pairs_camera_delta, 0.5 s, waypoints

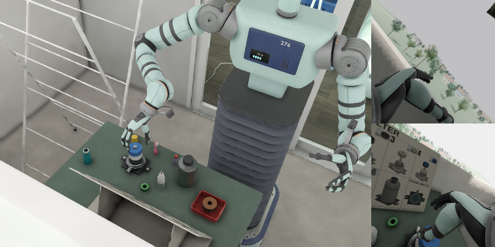R -168 72 1363, -2 89 46, -88 21 -43, 58, tips 13 4 105, 20 74 105, 5 74 105. L 347 119 1003, -95 4 -31, -25 -70 67, 81, tips 13 10 103, 18 -89 104, 3 -89 105. Base. Camera 1188, 6 -69 -72

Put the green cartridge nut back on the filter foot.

R: position x=+19 y=+41 z=-35 rotation rx=+5.6 ry=-26.3 rz=-19.1 grip=+1 thumb thumb_x=+0 thumb_y=-1 thumb_z=+0 index index_x=+0 index_y=-1 index_z=+0 middle middle_x=+0 middle_y=+0 middle_z=+0 | L: position x=+0 y=+0 z=+0 | base forward=+0 left=+0 turn_left=+0.0
